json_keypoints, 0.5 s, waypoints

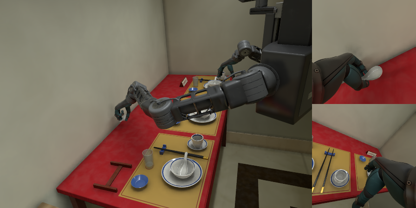R 470 -223 937, 0 0 -100, 100 0 0, 96, tips 15 -12 123, 21 106 124, 4 106 125, -13 107 122. L 689 452 829, 0 10 -99, -74 -67 -7, 14, tips 15 -32 124, 24 -63 126, 7 -59 125, -10 -42 57. Base. Camera -333 905 1435, 74 -51 -44, -60 -79 -11
{"right": {"points": [469.6, -222.6, 1057.1, 411.5, -222.6, 937.1, 527.5, -222.6, 937.0], "thumb": [15.0, -12.0, 123.1], "index": [21.1, 105.6, 124.2], "middle": [4.0, 106.3, 125.3], "ring": [-12.5, 106.7, 121.6]}, "left": {"points": [688.9, 440.0, 948.7, 676.6, 440.8, 828.1, 701.9, 463.7, 830.6], "thumb": [15.1, -31.7, 124.2], "index": [23.6, -62.7, 125.5], "middle": [6.6, -59.1, 125.0], "ring": [-9.9, -41.8, 57.5]}, "base": [0.0, 0.0, 0.000]}

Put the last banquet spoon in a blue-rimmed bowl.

{"right": {"points": [469.8, -222.3, 1057.2, 411.8, -222.4, 937.2, 527.8, -222.4, 937.2], "thumb": [14.9, -12.0, 123.1]}, "left": {"points": [684.6, 431.1, 951.5, 677.1, 437.7, 831.5, 692.9, 450.3, 832.9], "thumb": [15.9, -38.4, 122.6], "index": [23.3, -58.6, 124.4], "middle": [6.4, -57.5, 124.3], "ring": [-9.9, -41.8, 57.4]}, "base": [0.1, -0.2, 0.000]}
